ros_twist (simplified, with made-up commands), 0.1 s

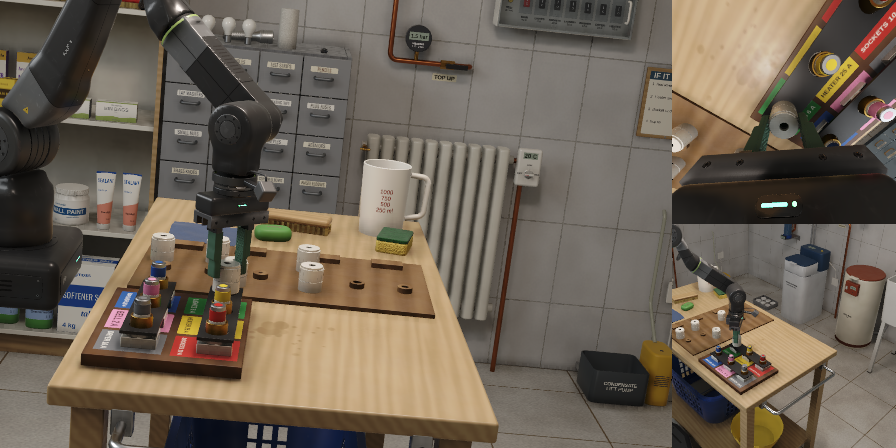R 457 -272 938, 0 0 -100, -77 -64 0, 40. Base. Camera 502 -1958 1447, 7 97 -24, 99 -4 10

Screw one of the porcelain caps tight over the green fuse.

twist: {linear: {x: 0.002, y: 0.001, z: -0.004}, angular: {x: 0.00, y: 0.00, z: -1.85}}
gripper: {position: 0.032}
cmd_vel: {linear: {x: 0.000, y: 0.000}, angular: {z: 0.00}}
